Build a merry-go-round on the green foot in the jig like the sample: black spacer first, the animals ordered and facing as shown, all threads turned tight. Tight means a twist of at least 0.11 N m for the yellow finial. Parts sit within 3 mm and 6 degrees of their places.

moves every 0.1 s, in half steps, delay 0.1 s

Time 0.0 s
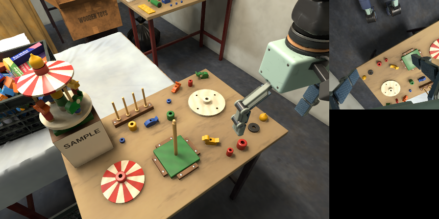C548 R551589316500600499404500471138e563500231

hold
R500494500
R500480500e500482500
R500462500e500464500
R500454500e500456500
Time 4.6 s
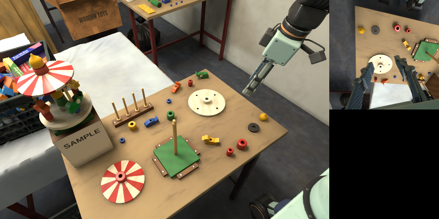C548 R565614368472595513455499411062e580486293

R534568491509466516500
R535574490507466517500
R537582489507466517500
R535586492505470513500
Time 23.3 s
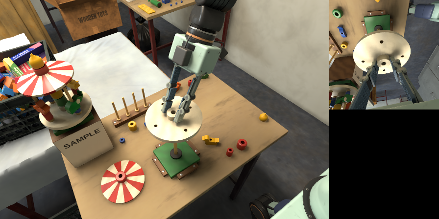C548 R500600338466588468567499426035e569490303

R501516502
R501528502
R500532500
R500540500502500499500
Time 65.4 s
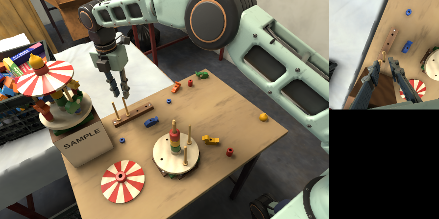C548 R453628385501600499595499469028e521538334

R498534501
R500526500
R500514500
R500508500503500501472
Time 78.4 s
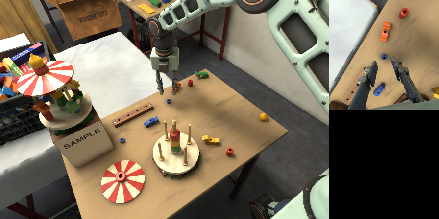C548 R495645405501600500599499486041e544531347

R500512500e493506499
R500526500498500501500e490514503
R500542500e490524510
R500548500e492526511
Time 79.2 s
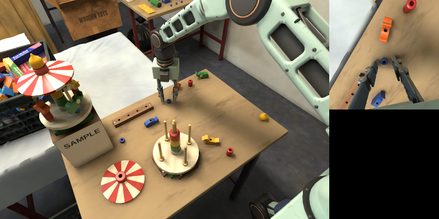C548 R495657405500600499599499486041e541538349

R500506500
R500504500
hold
hold
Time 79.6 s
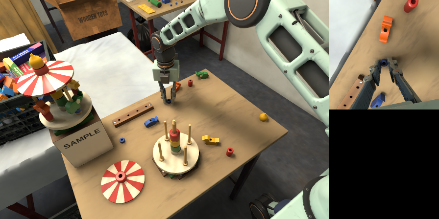C548 R495658405500600499599499486020e541538349

R502484499
R505466493
R518448474500498500490
R529438454
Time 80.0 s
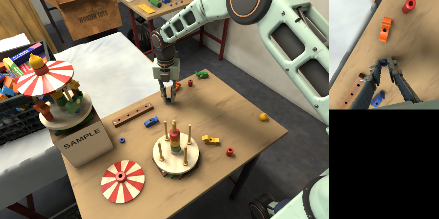C548 R496653404500600499599500486020e543532347

R538432436499498498500
R541434420499496498500
R539440414499494498500
R539444410497494499500
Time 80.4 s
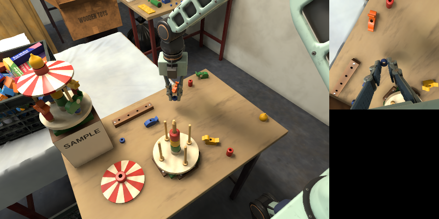C548 R504639389500600500599500489020e551513335

R537448409497492499500
R535450405497492499500
R534452404496492497500
R532454400497492499500
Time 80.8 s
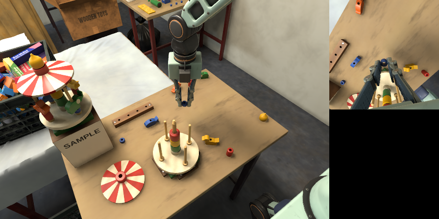C548 R513626367500600500600500496020e559499320

R525458400499492498500
R516462397499492498500
R503466393497492499500
R488472395497494499500
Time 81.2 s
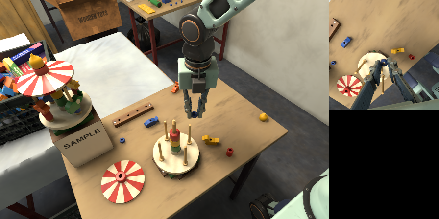C548 R517619348500600501600500501020e567490301

R468484406496496497500
R456498421
R458510445497498499500
R471516468
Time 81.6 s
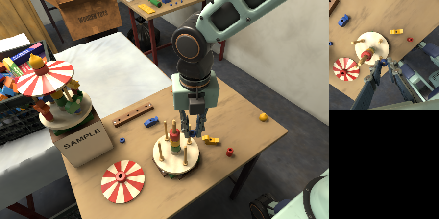C548 R510616329502600500600498503020e566488295

R483512486
hold
hold
hold
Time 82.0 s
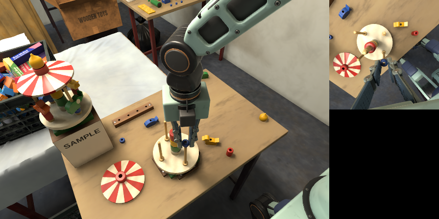C548 R507618326502600499600498504020e564489296

R500510500
R500520500499500503500
R500526500
R500528500
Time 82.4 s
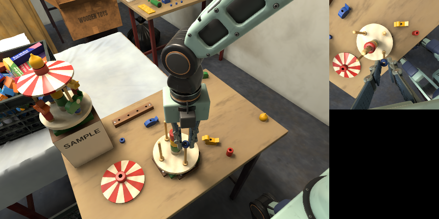C548 R507621326500600499600500504020e563490298

R500540500
R500554500
R501564502
R500568500
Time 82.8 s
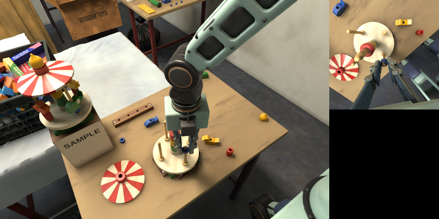C548 R507631326501600499600500504020e557493305

R500562500
R500548500
R500532500
R500518500
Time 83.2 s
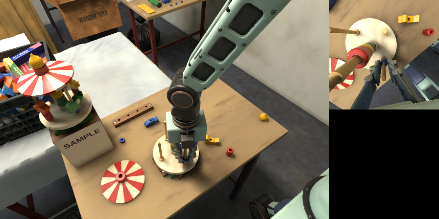C548 R508643326500600499600500504020e550498311

R500510500
R500506500500500500513e489502497
R500504500
hold
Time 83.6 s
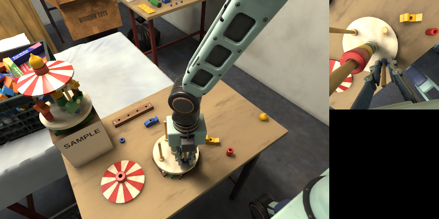C548 R508645326500600499600500504025e548498311

hold
hold
hold
R500482500
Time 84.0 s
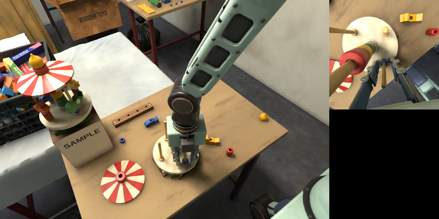C548 R507645326500600499600500504033e548498311

R502460499
R502434499
R500418500
R500410500499500498500
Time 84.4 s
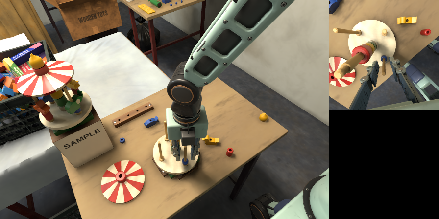C548 R508633326500600499600500504033e557493305

R501410502
R511434503
R525458509499500498508
R550488516495500498500
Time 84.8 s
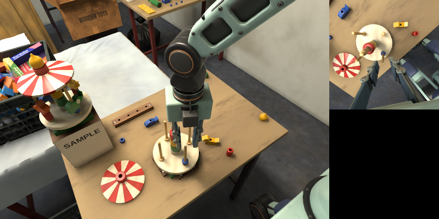C548 R510618327501600499600499504034e566488295

R570512523493500499500
R586534528488500500500
R588550527484500500500
R588560527483500498500
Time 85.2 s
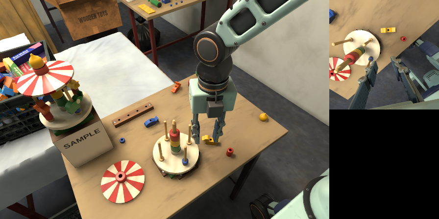C548 R527624332501600490600500504041e569488299

R585566526486500499500
R575568525490500499500
R562564521
R543556513
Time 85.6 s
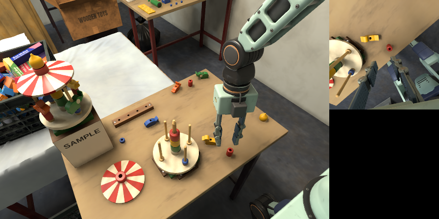C548 R543638337501598482600500504041e570494314

R524540507
R509522504
hold
hold
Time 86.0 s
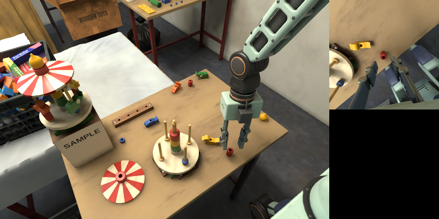C548 R546644338501598482600500504041e570496319

R500498500500500500500
hold
hold
R500510500
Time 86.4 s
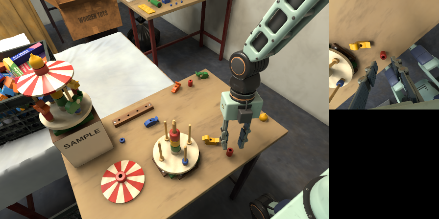C548 R546644338501598482600500504041e570496319

R500522500
R500532500
R500534500
R500528500
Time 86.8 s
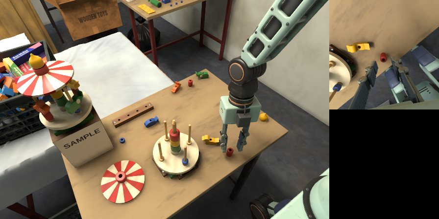C548 R546650338501598482600500504041e568500325

R500522500
R500514500
R498508501500500500473
R500504500
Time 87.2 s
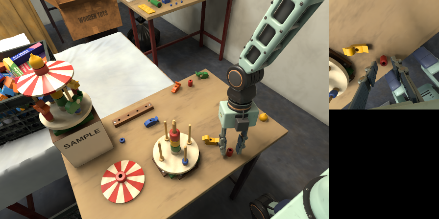C548 R546653338501598482600500504038e567502328

R500504500
hold
hold
R497486499
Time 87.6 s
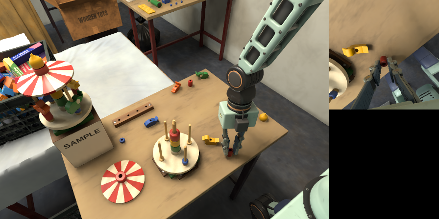C548 R546653338501598482600500504020e566502328

R494470501
R481450503500502500490
R465436508499506498500e499470448
R449426512499508498500e494472444
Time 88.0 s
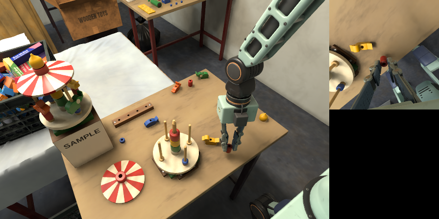C548 R542643339501598482600499502020e568497320

R441424512500510500500
R436424512498512501500
R432424513498514501500
R430428514498514501500
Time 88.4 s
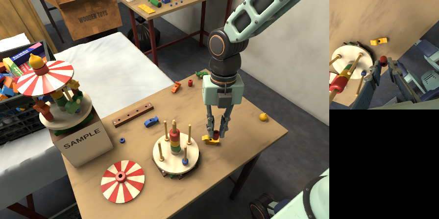C548 R527625342500598482600499492020e567492310

R431432515498512501500
R437446514500508500500
R447460511500506500500
R461480508
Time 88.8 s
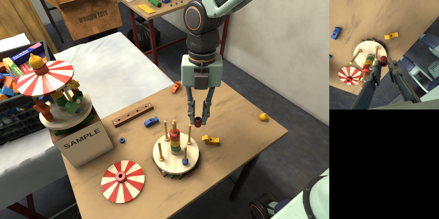C548 R515615345499598482599498486020e565492308

R476498506
R489504504
hold
R499500498
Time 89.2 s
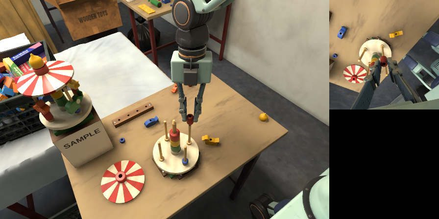C548 R512614346499598482599499486020e564493309

hold
R500502500
R500510500
R500520500
R500526500
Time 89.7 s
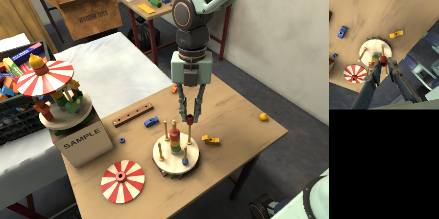C548 R512616346499598482599499486020e563493310

R502528499501500502500
R500540500
R500552500
R500564500
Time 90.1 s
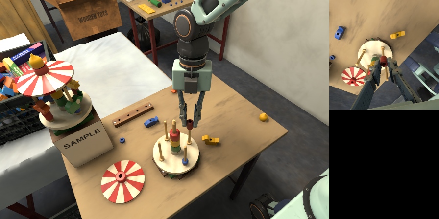C548 R512624345498598482599499486020e561496315

R501568502500500500500
R501562502
R500550500
R500532500
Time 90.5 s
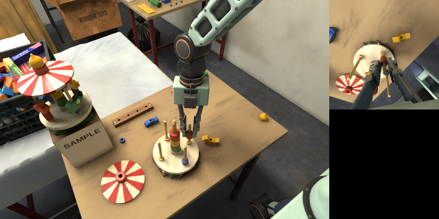C548 R512637346498598482599499486020e556501323

R500520500
R500512500
R500506500500500500513
hold
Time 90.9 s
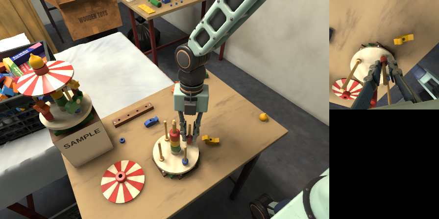C548 R512641345498598482599499486020e555503324

hold
hold
hold
hold
R500484500
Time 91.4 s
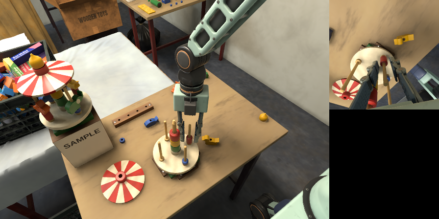C548 R512641345498598482599499486033e555503324

R499470503
R500466509
R503474521
R506484549500502500500
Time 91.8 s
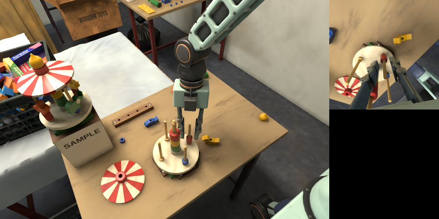C548 R512636347498598482599499486033e558500322

R509492575502504499508
R511500594504508498500e493522533
R511504606506512499500
R509508607508514498500
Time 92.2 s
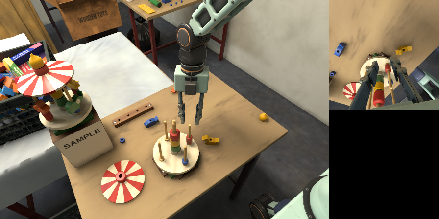C548 R514634364498599484598499482041e557505329

R512510612511516499500
R512514612511518499500
R512514612510520497500
R512514612510520497500
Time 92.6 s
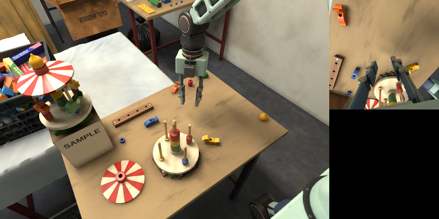C548 R516637388498599490595499470041e556514339

R511516611510518497500
R513518610510516497500
R511518606510514497500
R509518600508510498500
